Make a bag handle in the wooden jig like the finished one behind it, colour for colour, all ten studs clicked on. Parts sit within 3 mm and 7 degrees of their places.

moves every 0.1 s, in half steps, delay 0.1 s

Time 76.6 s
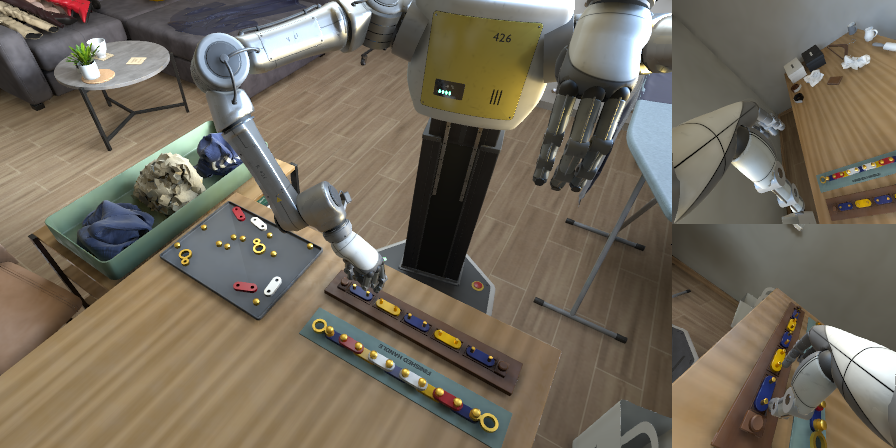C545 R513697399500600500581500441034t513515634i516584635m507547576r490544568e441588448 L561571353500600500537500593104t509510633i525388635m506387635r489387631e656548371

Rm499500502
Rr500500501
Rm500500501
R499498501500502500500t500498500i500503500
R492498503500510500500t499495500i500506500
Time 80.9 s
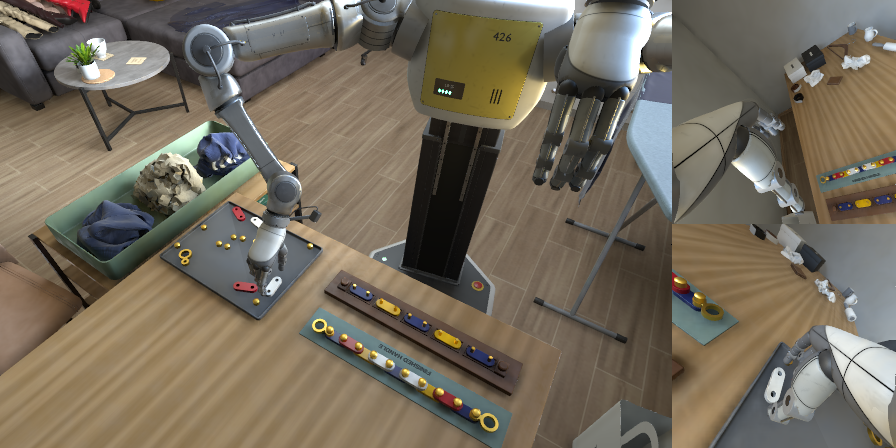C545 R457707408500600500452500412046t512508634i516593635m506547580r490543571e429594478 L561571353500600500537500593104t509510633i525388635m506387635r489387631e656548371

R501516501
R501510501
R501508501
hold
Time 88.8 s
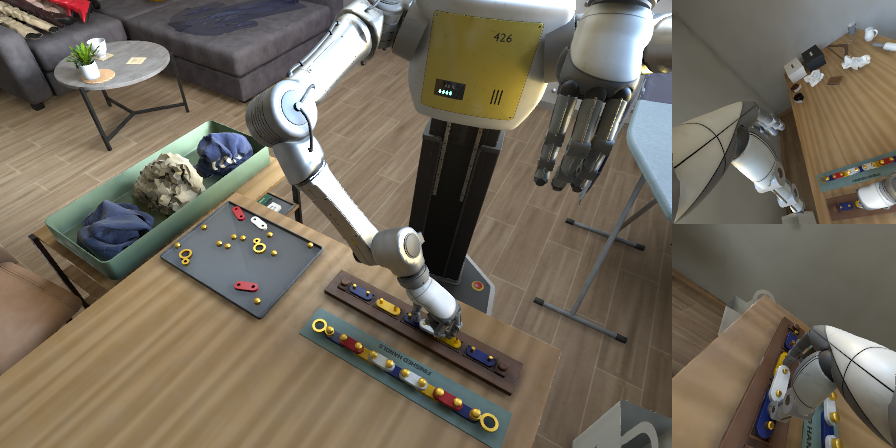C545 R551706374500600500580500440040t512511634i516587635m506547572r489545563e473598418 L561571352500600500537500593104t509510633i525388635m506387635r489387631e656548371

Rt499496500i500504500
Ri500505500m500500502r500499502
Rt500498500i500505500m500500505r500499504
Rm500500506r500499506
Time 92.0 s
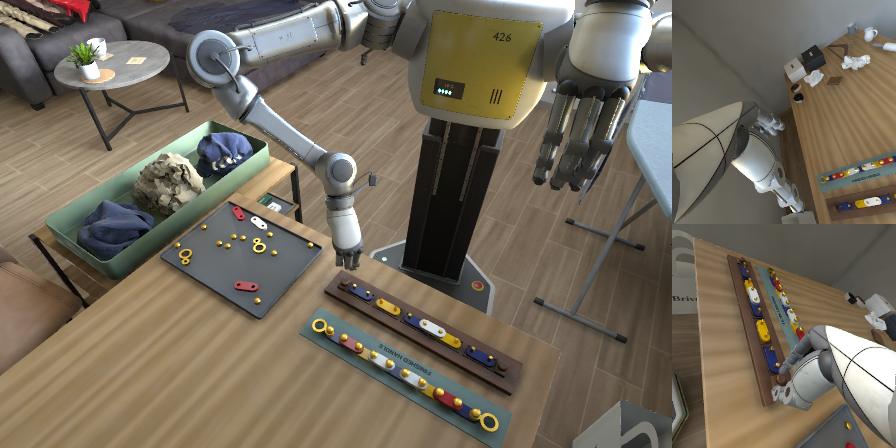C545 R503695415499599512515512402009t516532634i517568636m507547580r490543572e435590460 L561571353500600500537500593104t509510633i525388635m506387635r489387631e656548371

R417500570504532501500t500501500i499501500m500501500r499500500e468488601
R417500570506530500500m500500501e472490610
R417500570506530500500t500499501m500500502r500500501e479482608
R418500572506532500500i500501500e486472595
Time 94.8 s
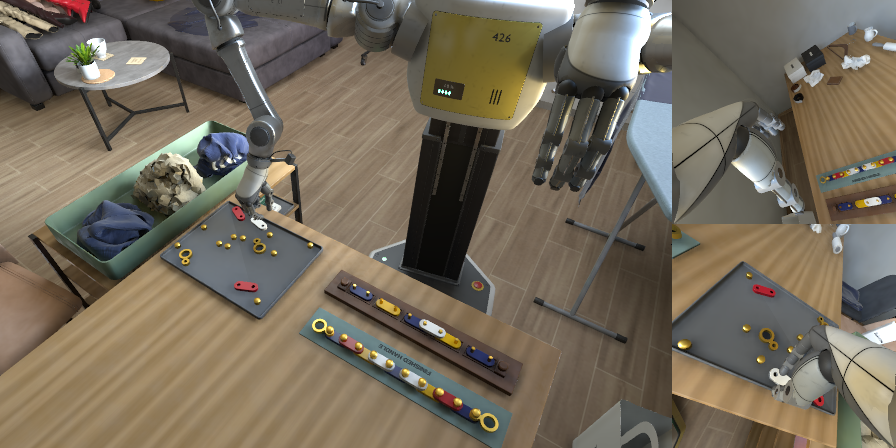C545 R446701464517597519436526428008t516533634i517567635m507547581r489543571e428576520 L561571353500600500537500593104t509510633i525388635m506387635r489387631e656548371

R503526503
R503524500
R501518501
R501512501
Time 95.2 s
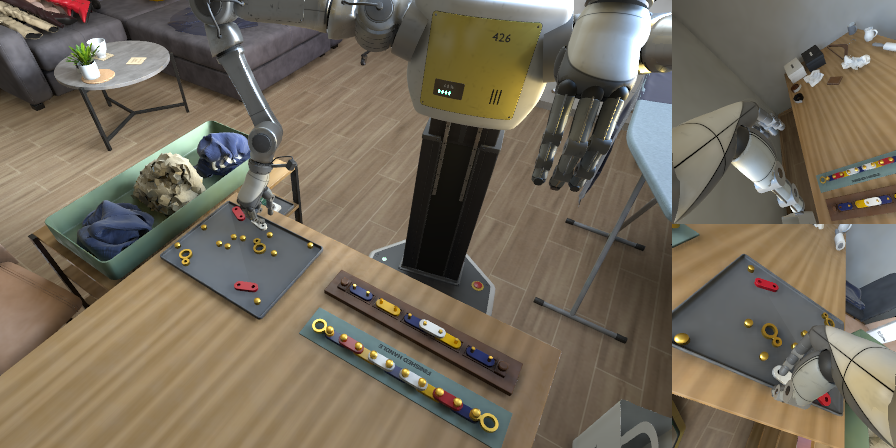C545 R446707464517597520436526428008t516533634i517567635m507547581r489543571e427580518 L561571353500600500537500593104t509510633i525388635m506387635r489387631e656548371

R503506503
R501502501
R499502499
R495502493i499502501
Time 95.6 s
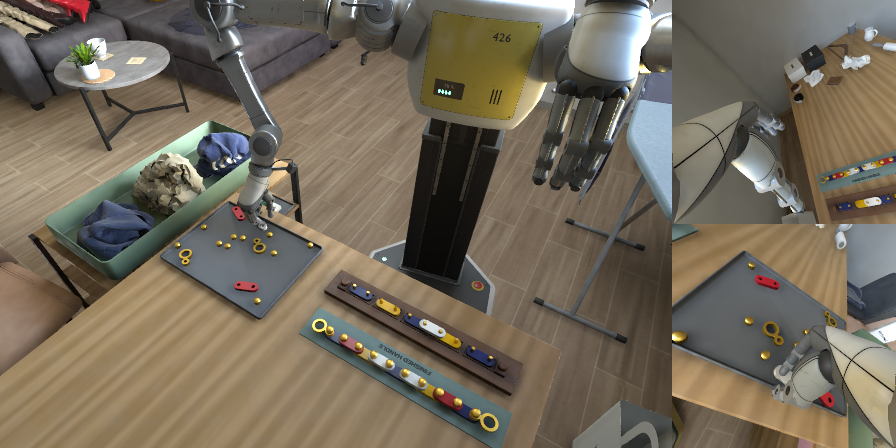C545 R446708464517597519436526428008t516533634i517567635m507547581r489543571e427582517 L561571353500600500537500593104t509510633i525388635m506387635r489387631e656548371

R491500489i499503501
R488498486i499505502
R488498486i499507502
R488500486
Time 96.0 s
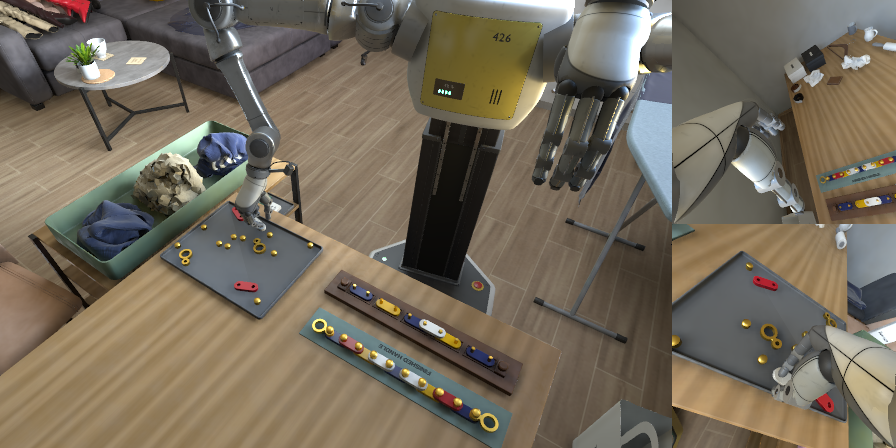C545 R444709462517597519436526428007t516533634i517564635m507547581r489543571e427582516 L561571353500600500537500593104t509510633i525388635m506387635r489387631e656548371

R488500486i499508501
R487500485i498509502
R488500484i498510502
R489498485i498510502
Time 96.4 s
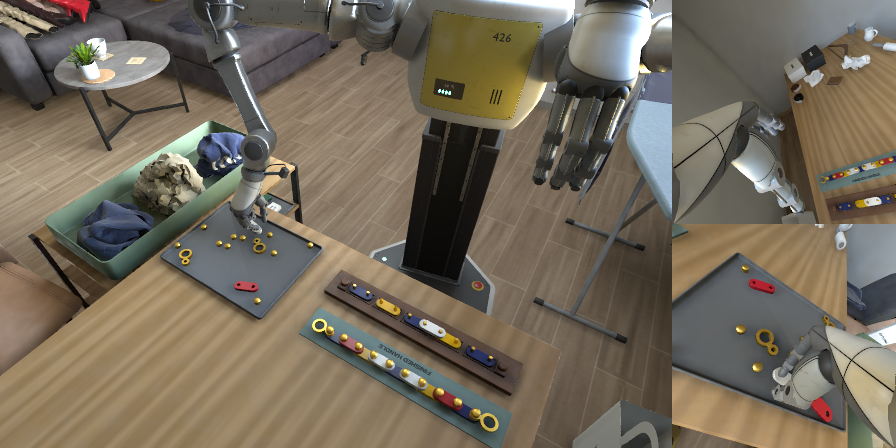C545 R441709459518597519436526428007t516533634i517564635m507547581r489543571e427582514 L561571353500600500537500593104t509510633i525388635m506387635r489387631e656548371

R493492490i498511502
R497486497i498511502
R500474500i499508501
R503466503i500499499
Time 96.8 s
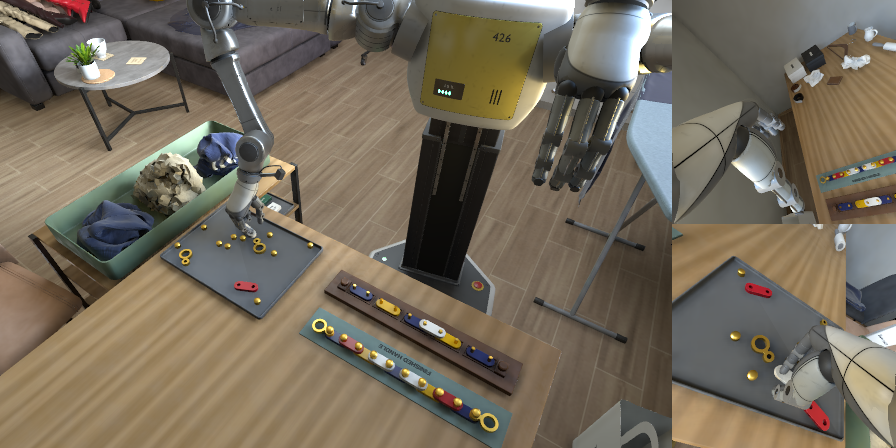C545 R439707457517597519436526428011t516533634i516573637m507547581r489543571e427581514 L561571353500600500537500593104t509510633i525388635m506387635r489387631e656548371

R503474503i501494499
Ri501494499
hold
hold
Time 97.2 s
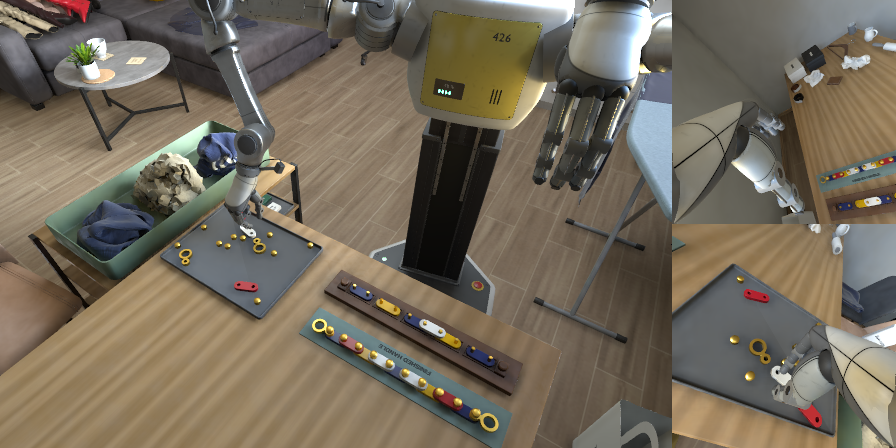C545 R439703457517597519436526428009t516533634i516570636m507547580r489543571e427578516 L561571353500600500537500593104t509510633i525388635m506387635r489387631e656548371

Ri500499500
hold
R503490503
R503482503
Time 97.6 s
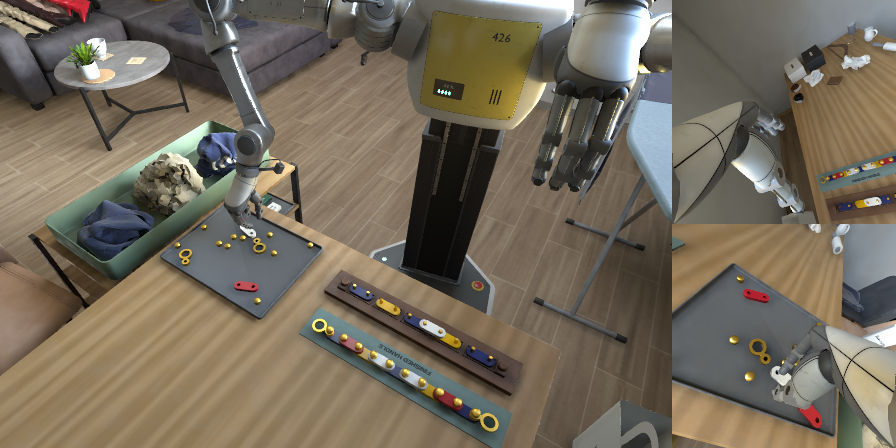C545 R439703457517597519436526428009t516533634i517569636m507547580r489543571e427578516 L561571353500600500537500593104t509510633i525388635m506387635r489387631e656548371

R496474510
R490468520
R480470536
R468480555
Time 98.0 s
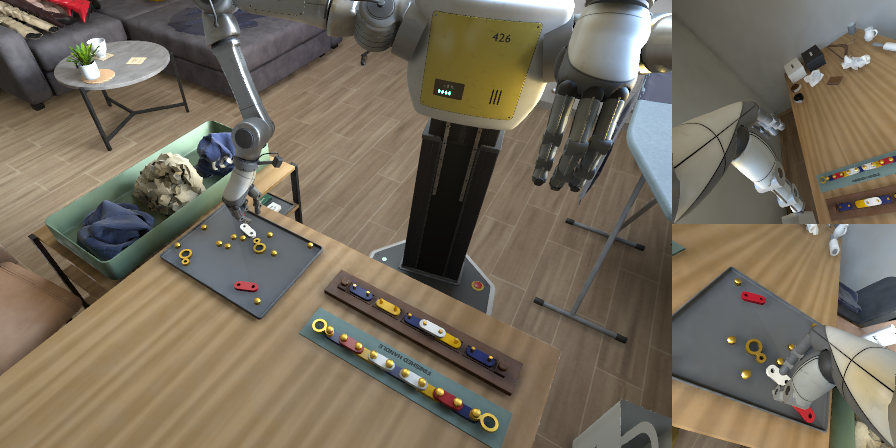C545 R437697460517597519436526428009t516533634i517568636m507547580r489543571e429572523 L561571353500600500537500593104t509510633i525388635m506387635r489387631e656548371

R463494564
R467508559
R476518544
R487526526
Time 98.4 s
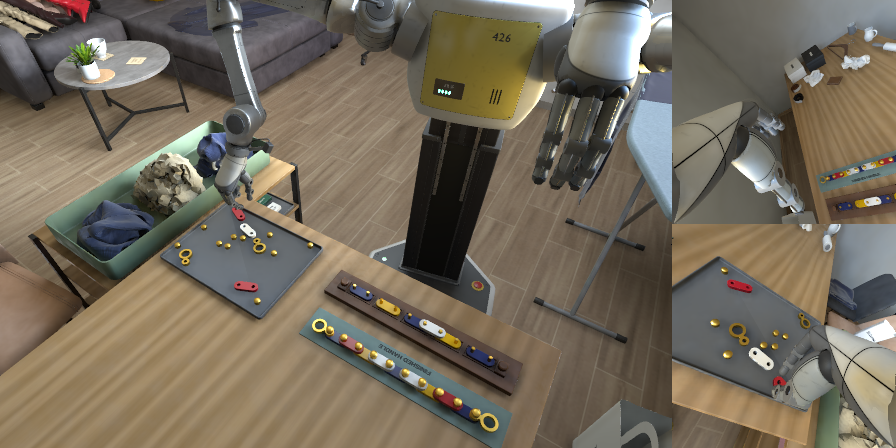C545 R431697471517597519436526428009t516533634i517568636m507547580r489543571e432569529 L561571353500600500537500593104t509510633i525388635m506387635r489387631e656548371

R496522513
R500510506
hold
hold
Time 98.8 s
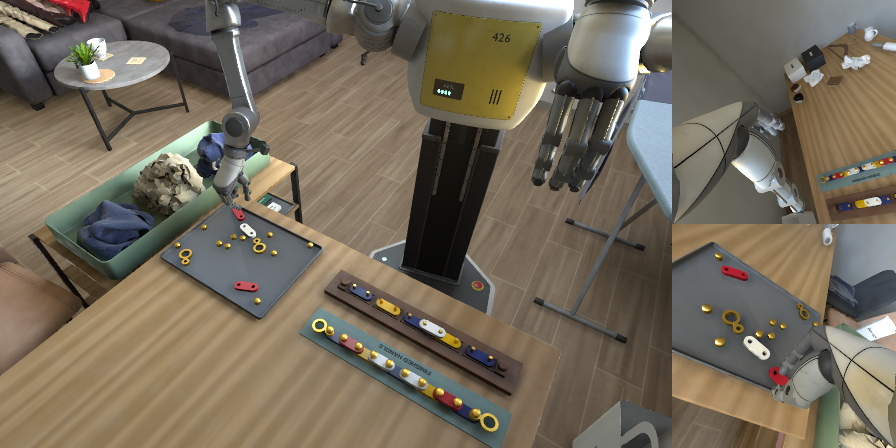C545 R429701474517597519436526428009t516533634i517568636m507547580r489543571e431571528 L561571353500600500537500593104t509510633i525388635m506387635r489387631e656548371

hold
R500512500
R501524499
R501528499
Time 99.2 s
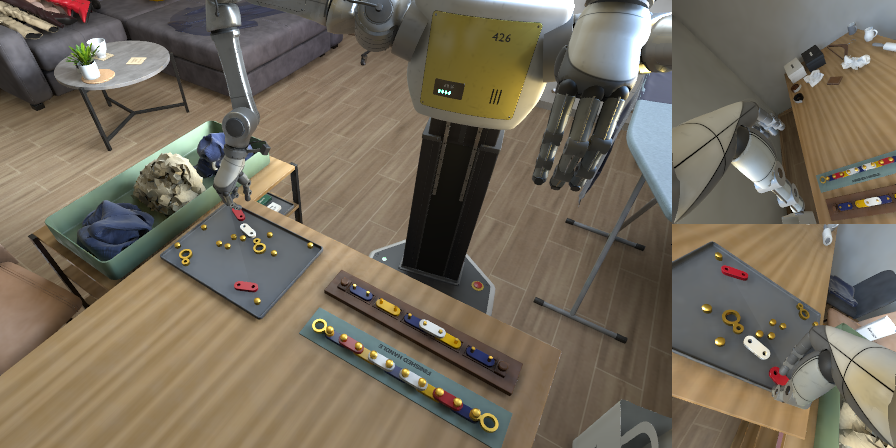C545 R429702474517597519436526428009t516533634i517568636m507547580r489543571e431572528 L561571353500600500537500593104t509510633i525388635m506387635r489387631e656548371

R501524501e492522479
R503516503e494512483
R503510500
R503506503
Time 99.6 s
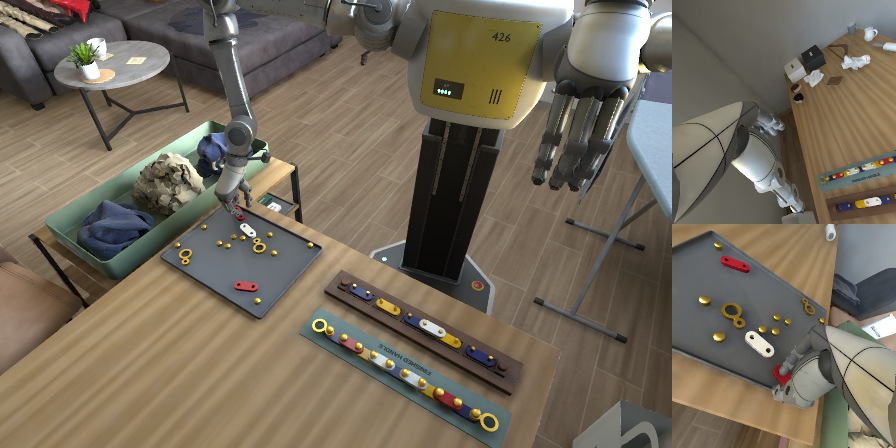C545 R428707474517597519436526428009t516533634i517568636m507547580r489543571e429576524 L561571353500600500537500593104t509510633i525388635m506387635r489387631e656548371

R501502501
R499502499
R495502493
R491502489
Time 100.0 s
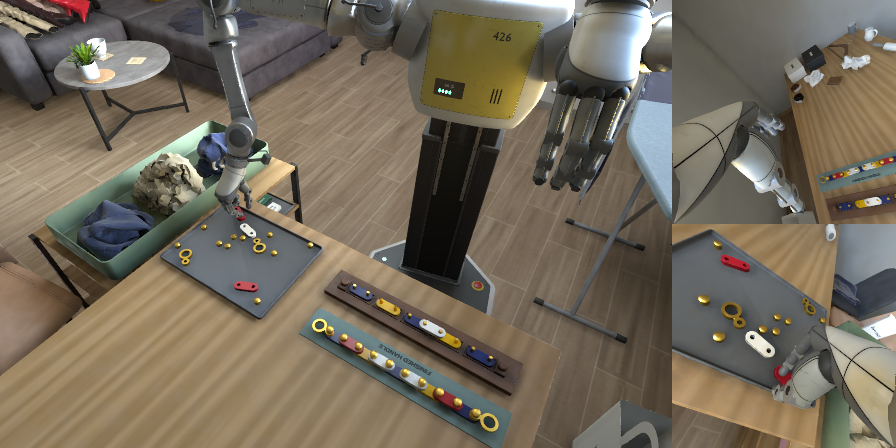C545 R428708473517597519436526428008t516533634i517566635m507547580r489543571e429576524 L561571353500600500537500593104t509510633i525388635m506387635r489387631e656548371

R490500488i499504501
R490500488i499506501
R489500485
R488500484i498508501
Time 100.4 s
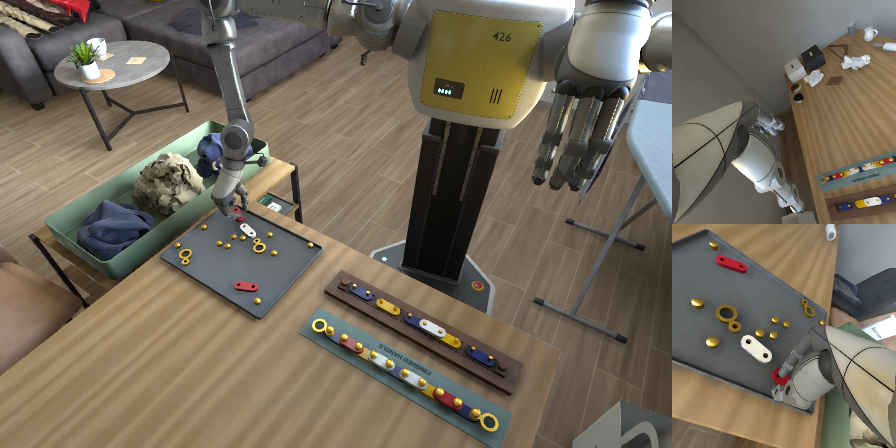C545 R426709471517597519436526428006t516533634i517564635m507547580r489543571e429577522 L561571353500600500537500593104t509510633i525388635m506387635r489387631e656548371

R488498486
R493492493i498509502
R499484499i498509502
R501472501
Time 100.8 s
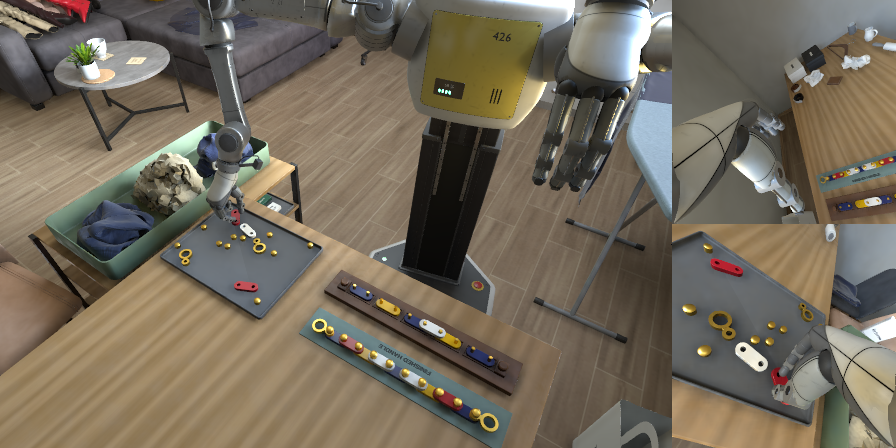C545 R424708468518597519436526428008t516533634i517567635m507547581r489543571e428577521 L561571353500600500537500593104t509510633i525388635m506387635r489387631e656548371

R501466501i499500500
R503474500i501496500
Ri501496499
hold
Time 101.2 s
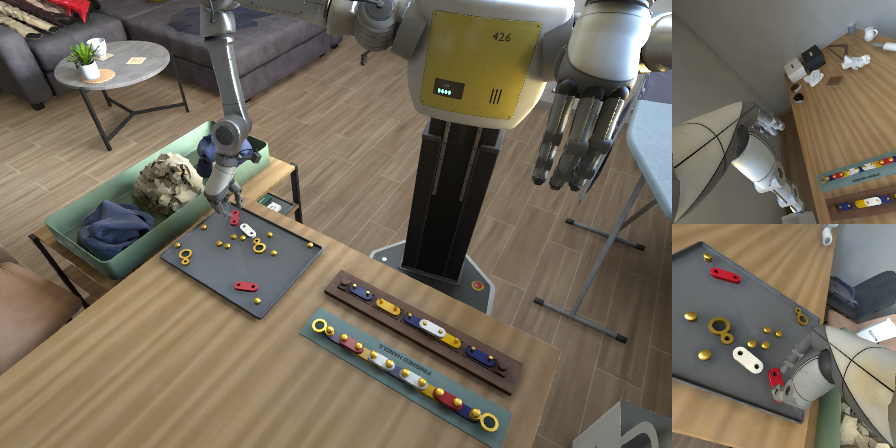C545 R423703468517597519435526428010t516533634i516571636m507547581r489543571e429573523 L561571353500600500537500593104t509510633i525388635m506387635r489387631e656548371

hold
hold
R500488500499494501500
R496478499499486501500
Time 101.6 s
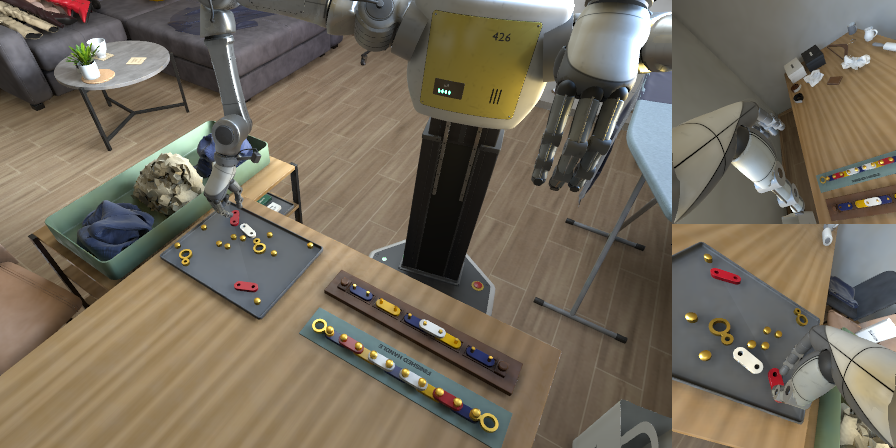C545 R423703468517597519436526428009t516533634i517568635m507547580r489543571e429573523 L561571353500600500537500593104t509510633i525388635m506387635r489387631e656548371

R481472491500478500500
R467472483500474500500
R449476473500472500500
R431482466500470500500
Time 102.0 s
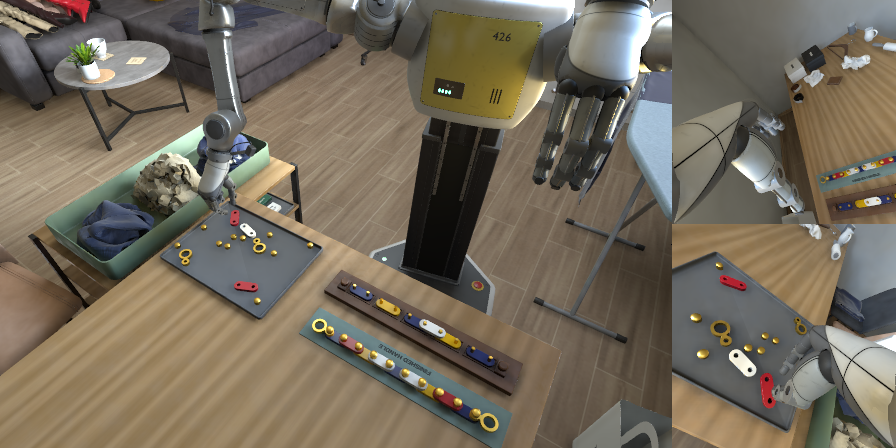C545 R419698466514597521447526419009t516533634i517568635m507547580r489543571e430570524 L561571353500600500537500593104t509510633i525388635m506387635r489387631e656548371

R418488460500470500500
R410492456500472500500
R410496453499472501500
R415500457500470503500e489534433
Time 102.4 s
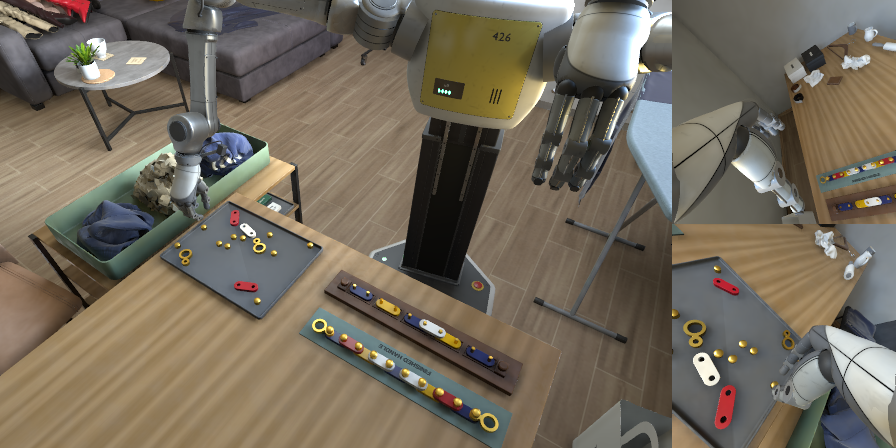C545 R402696458510597524465526410009t516533634i517568635m507547580r489543571e428569514 L561571353500600500537500593104t509510633i525388635m506387635r489387631e656548371

R429508465500470503500e491550451
R445512474500472500500e493558464
R463518485500478500500e496554475
R478518491499484501500e496548483
